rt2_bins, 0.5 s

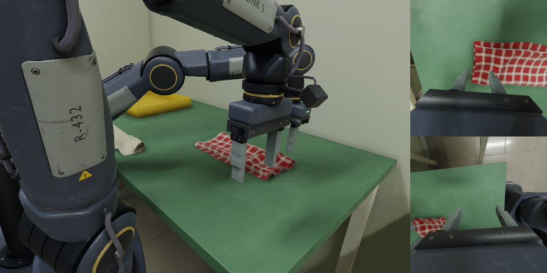R 342 -240 132, 0 0 -100, -99 -11 0, 80. L 567 -117 83, -1 4 -100, -11 99 4, 47. Base. Camera 39 -515 340, 54 76 -36, 82 -57 3

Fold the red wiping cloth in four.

0 128 127 128 128 128 128 70 129 129 108 128 128 130 145 128 128 128
